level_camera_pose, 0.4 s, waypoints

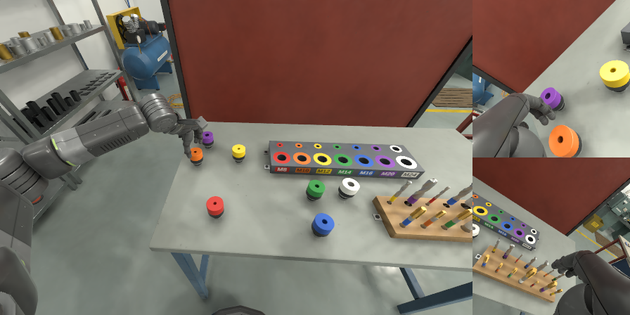R 567 182 103, 0 100 0, 24 0 97, 96, tips 15 -12 123, 21 106 124, 4 106 125, -13 107 122, -28 104 102. L -152 443 505, 0 100 0, -24 0 -97, 61, tips 15 -9 125, 24 -85 125, 6 -85 126, -10 -40 66, -21 -39 60. Base. Head 14 42. Camera 536, -1 70 71, 100 1 0
R642545276500600500524500597096t500500500i500500500m500500500r500500500l500500500 L462611376500600500476500403061t500500500i500500500m500500500r500500500l500500500 B500500500 E500500

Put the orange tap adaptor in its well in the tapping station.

L462617377500600500476500403058t500498500i500503500m500503500l501500500 E499500
